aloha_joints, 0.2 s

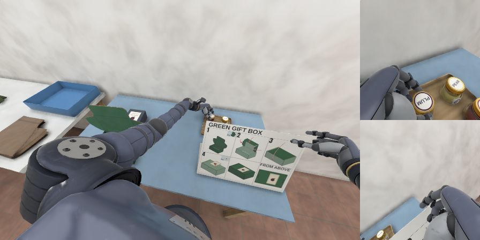R joints 23 39 -14 130 32 -71 90, 549 -172 327, 42 72 -56, 87 -50 0, 44, tips 15 6 125, 15 88 126, 6 44 74, -10 40 66, -21 39 59. L joints 47 16 -18 33 76 -44 -10, 733 203 54, 6 -69 -72, -100 -9 0, 23, tips 15 -21 124, 16 -74 125, 6 -44 70, -9 -40 62, -21 -39 56. Torso joints 766. Base. Head 35 48. Camera 115 45 675, 55 38 -74, 57 -82 0
[0.824, 0.280, -0.319, 0.580, 1.318, -0.777, -0.177, 0.24, 0.015, -0.021, 0.124, 0.016, -0.074, 0.125, 0.006, -0.044, 0.070, -0.009, -0.040, 0.062, -0.021, -0.039, 0.056, 0.399, 0.686, -0.250, 2.265, 0.564, -1.235, 1.576, 0.46, 0.015, 0.006, 0.125, 0.015, 0.088, 0.126, 0.006, 0.044, 0.074, -0.010, 0.040, 0.066, -0.021, 0.039, 0.059, 0.766, 0.000, 0.000, 0.000, 0.610, 0.839]

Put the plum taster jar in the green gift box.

[0.824, 0.280, -0.319, 0.579, 1.319, -0.777, -0.178, 0.09, 0.016, -0.037, 0.120, 0.017, -0.056, 0.121, 0.006, -0.044, 0.067, -0.009, -0.040, 0.059, -0.021, -0.040, 0.053, 0.399, 0.686, -0.251, 2.265, 0.564, -1.235, 1.576, 0.46, 0.015, 0.006, 0.125, 0.015, 0.087, 0.126, 0.006, 0.044, 0.075, -0.010, 0.040, 0.067, -0.021, 0.039, 0.060, 0.766, 0.000, 0.000, 0.000, 0.610, 0.839]
